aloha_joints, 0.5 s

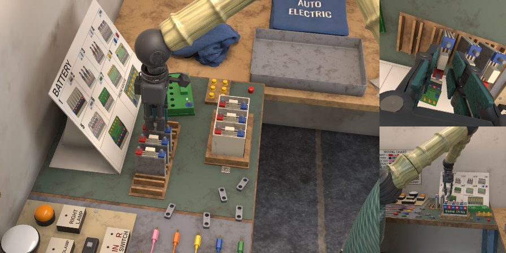R joints 130 25 40 100 -55 -60 24, 756 -119 126, 0 -1 -100, -42 91 -1, 24. Torso joints 605. Camera 124 715 1133, 38 -60 -70, -83 -55 2
[2.272, 0.435, 0.703, 1.752, -0.954, -1.049, 0.426, 0.22, 0.605]

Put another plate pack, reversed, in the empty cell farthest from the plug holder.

[2.263, 0.432, 0.697, 1.752, -0.959, -1.035, 0.428, 0.00, 0.605]
